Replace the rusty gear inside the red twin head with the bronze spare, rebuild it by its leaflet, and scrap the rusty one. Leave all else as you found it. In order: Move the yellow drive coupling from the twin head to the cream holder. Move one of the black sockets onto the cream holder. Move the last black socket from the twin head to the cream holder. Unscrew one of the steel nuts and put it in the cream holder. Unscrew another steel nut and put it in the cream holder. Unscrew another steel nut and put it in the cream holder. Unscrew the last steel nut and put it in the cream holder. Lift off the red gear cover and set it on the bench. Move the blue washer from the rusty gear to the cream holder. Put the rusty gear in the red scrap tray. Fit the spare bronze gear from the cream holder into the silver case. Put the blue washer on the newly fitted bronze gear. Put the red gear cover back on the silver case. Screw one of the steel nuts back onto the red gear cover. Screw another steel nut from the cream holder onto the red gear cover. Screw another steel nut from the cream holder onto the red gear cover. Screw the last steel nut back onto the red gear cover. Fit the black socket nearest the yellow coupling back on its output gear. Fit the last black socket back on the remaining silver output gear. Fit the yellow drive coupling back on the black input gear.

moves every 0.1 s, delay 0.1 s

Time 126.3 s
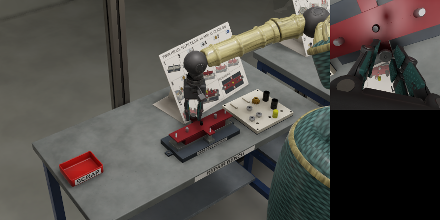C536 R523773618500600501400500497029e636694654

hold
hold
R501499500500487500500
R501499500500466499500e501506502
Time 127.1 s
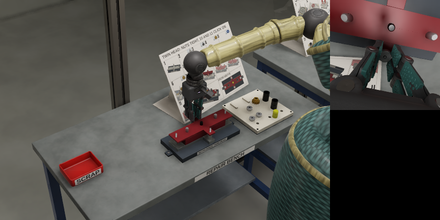C536 R523773617499600501420500440020e637697655

R501500501500449499500
R501500501500449499500e501507502
R501500501500449499500e501508502
R501500501500450499500e501508502
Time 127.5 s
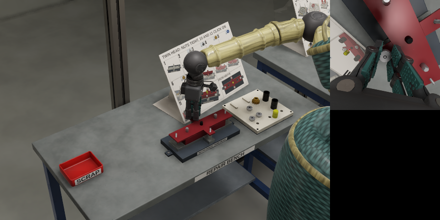C536 R523773617499600501484501401020e637700656

R501500500500450499500
R501500500500449499500e499505501
R501500500500449499500e499507501
R501500500500449499500e499507501
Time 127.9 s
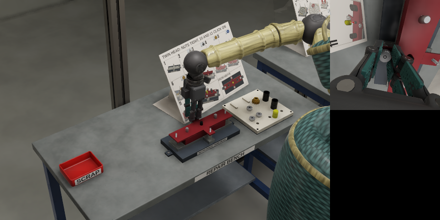C536 R523773617499600501556501417020e637702656

R501500500500450499500
R501500500500450499500e500505501
R501500500500449499500e499507501
R501500500500449499500e499506501
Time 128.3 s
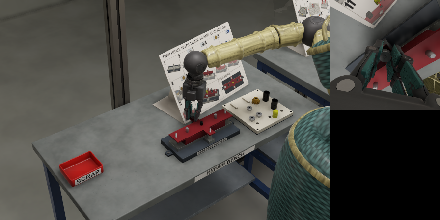C536 R523773617499600501598501479020e637705657

R501500500500449499500e500505501
R501500500501449499500e500506501
R501500500501449499500
R501500500500450499500e498503500
